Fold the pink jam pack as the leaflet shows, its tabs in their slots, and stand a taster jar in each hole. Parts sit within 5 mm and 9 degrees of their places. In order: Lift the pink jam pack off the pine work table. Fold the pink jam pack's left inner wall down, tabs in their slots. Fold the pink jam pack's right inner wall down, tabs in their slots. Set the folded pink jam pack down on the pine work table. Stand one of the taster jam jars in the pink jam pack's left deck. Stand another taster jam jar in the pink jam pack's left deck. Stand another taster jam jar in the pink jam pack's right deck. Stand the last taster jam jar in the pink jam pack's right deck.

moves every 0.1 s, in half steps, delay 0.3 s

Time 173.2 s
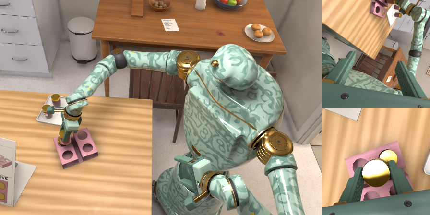C550 R427780426467593486461500592043e480724498 L541706357451564559468424556070e625711305

R502498501500498500500
hold
hold
R500516500
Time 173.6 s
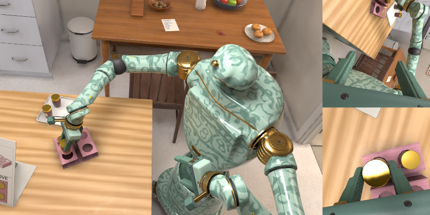C550 R430781417467593484455500589043e480725492 L541706357451564559468424556070e625711305

R500532500
R500538500
R500536500
R500536500
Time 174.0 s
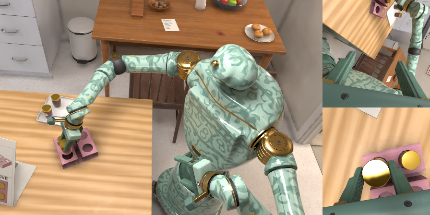C550 R430781417467593483454500589043e480725492 L541706357451564559468424556070e625711305

R501536503
R502538501
R502538501
R500528500
